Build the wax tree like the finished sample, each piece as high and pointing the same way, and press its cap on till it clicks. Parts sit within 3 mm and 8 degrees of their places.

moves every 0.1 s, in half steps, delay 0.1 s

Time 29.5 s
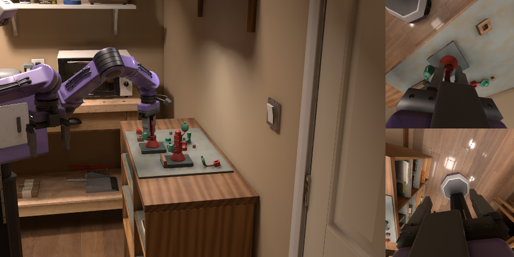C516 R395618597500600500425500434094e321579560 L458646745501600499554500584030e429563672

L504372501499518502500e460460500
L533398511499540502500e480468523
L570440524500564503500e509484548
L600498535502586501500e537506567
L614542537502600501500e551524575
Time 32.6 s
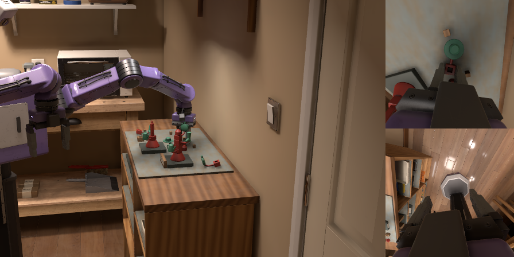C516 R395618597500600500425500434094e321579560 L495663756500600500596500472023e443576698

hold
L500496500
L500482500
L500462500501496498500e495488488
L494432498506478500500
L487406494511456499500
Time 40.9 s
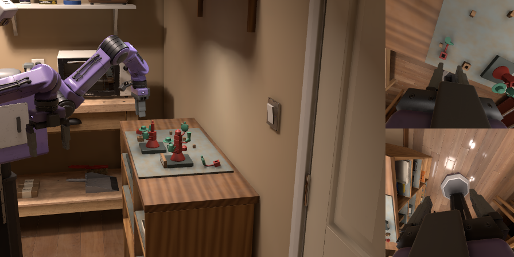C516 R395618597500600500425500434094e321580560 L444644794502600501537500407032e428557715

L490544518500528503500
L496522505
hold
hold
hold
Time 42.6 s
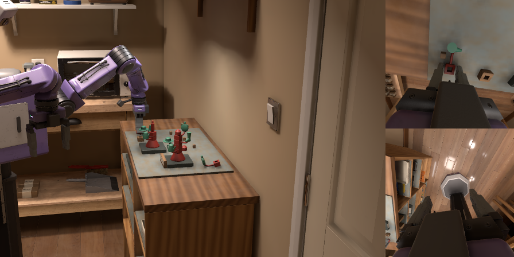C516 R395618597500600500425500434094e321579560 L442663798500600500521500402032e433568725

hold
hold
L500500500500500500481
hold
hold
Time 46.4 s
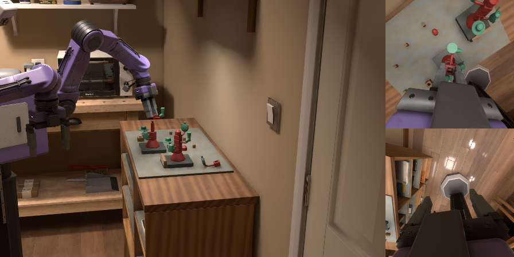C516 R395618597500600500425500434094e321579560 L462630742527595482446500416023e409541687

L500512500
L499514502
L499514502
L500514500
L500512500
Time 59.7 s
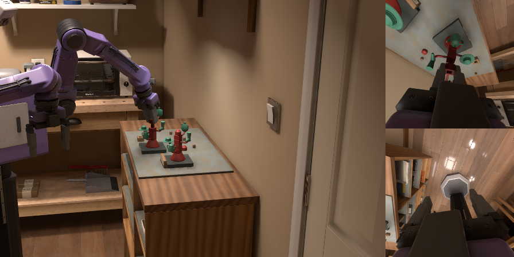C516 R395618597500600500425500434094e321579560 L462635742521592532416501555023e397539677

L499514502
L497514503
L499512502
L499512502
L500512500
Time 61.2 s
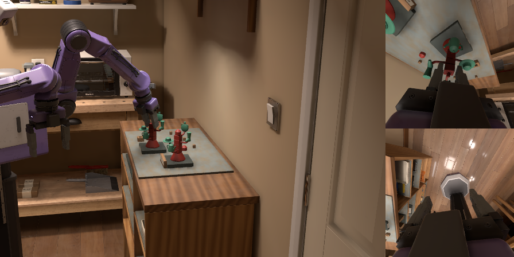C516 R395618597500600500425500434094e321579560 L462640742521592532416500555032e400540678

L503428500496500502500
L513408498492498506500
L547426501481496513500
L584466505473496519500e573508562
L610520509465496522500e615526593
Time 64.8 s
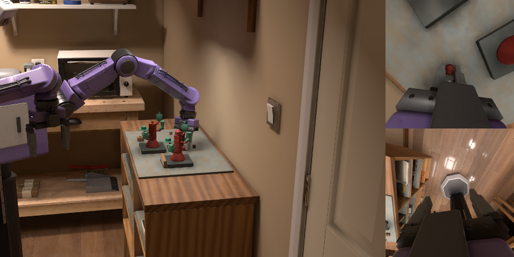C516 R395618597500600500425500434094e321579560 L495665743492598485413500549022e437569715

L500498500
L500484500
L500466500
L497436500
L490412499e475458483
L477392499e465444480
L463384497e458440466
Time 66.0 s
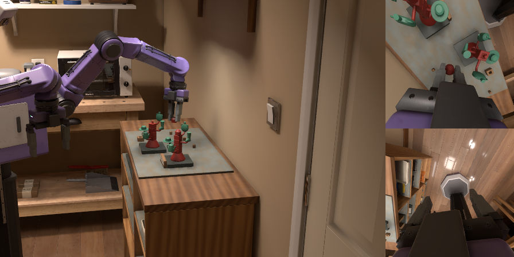C516 R395618597500600500425500434094e321579560 L482632743492599485413501549022e423550703

L398462495e442462454
L419492498
L448518499
L474532499
L490530499
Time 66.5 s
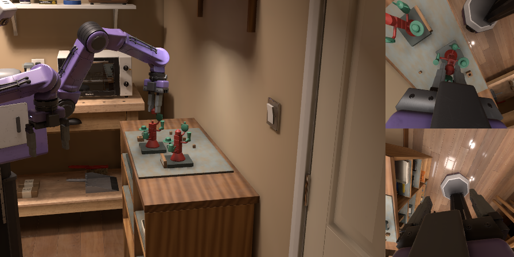C516 R395618597500600500425500434094e321579560 L463625742492599485413500549022e413543693

L497520500
hold
hold
hold
hold
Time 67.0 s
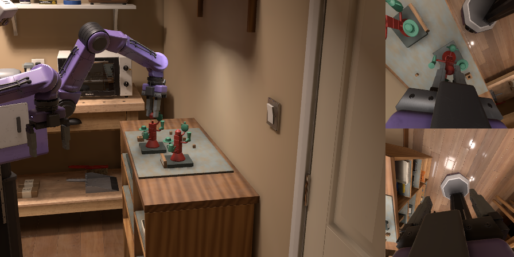C516 R395618597500600500425500434094e321579560 L462629742491598485413500549022e413543693

L500500500
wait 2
L500500500
L502504501
L503508503
L502510504
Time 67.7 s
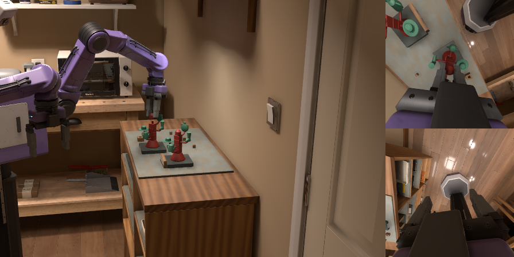C516 R395618597500600500425500434094e321579560 L462630742491598485413500549022e414543693

L500510503501500498500
L500512500
L500512500
L500512500
L500512500
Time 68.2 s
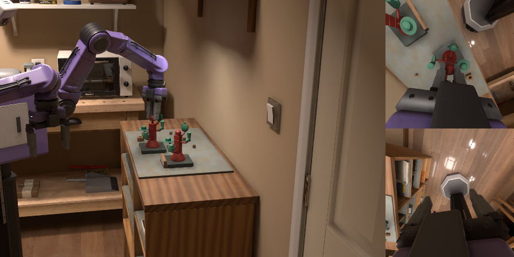C516 R395618597500600500425500434094e321579560 L462632742492599486413500549022e415544694

L498512499
L496512499e508504494
L496512499
L497512500
L498512499
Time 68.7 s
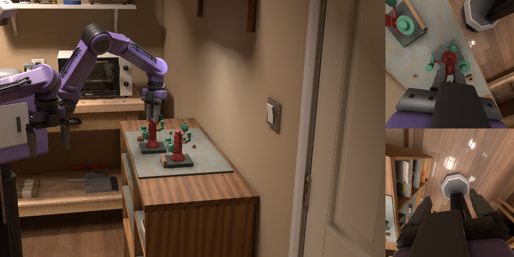C516 R395618597500600500425500434094e321579560 L462635742492599485413500549022e416544693

L500514500
L500520500
L502520501
hold
hold
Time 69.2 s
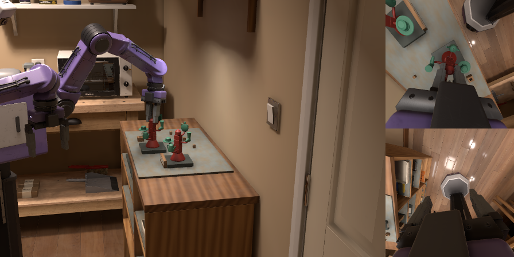C516 R394618596500600500425500434094e321579560 L461635742493599486413501549022e416545694

hold
L502516501
L502512501
L502508501
L502502501
hold
L500502500
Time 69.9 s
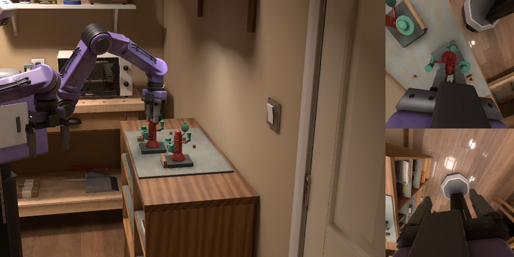C516 R395618597500600500425500434094e321579560 L461635742492599485413500549022e416544694

hold
hold
L500502500500500500510
hold
hold
hold
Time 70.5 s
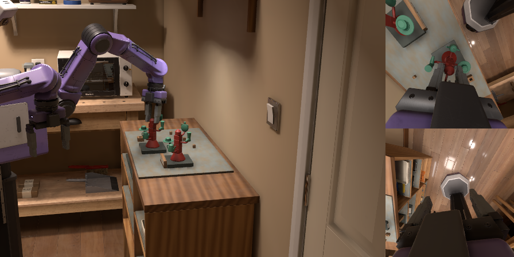C516 R395618597500600500425500434094e321579560 L462636742492599485413500549032e416544693

L497494500
L500482500
L500462500
L500436500e478488491
L500414500e475488486
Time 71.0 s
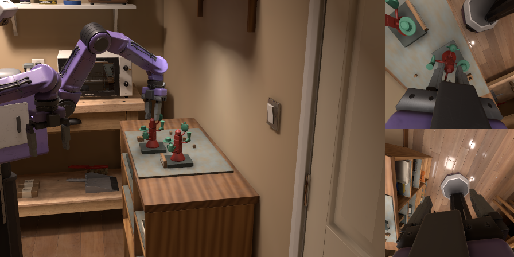C516 R395618597500600500425500434094e321579560 L462632742492599485413500549032e415544693

L497404500e483494477
L500408500e485494481
L500426500e489496488
L500450500e497500492
L500476500
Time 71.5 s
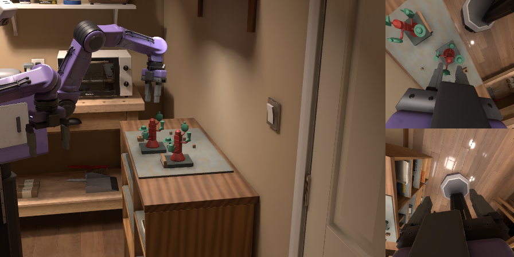C516 R395618597500600500425500434094e321579560 L462613742492599486413500549032e410542690

L500490500
hold
hold
hold
hold
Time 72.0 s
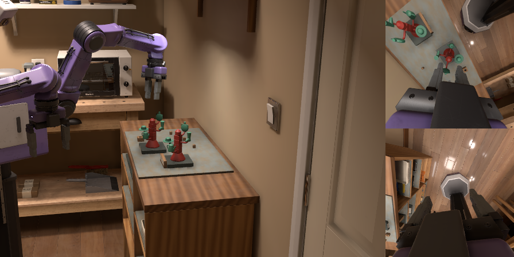C516 R395618597500600500425500434094e321579560 L462610742492599485413500549032e410542689

hold
hold
hold
hold
hold
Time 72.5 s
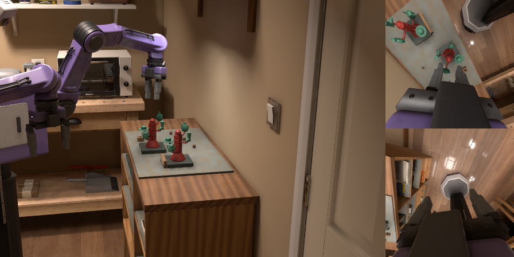C516 R395618597500600500425500434094e321579560 L462610742492599485413500549032e410542689

done
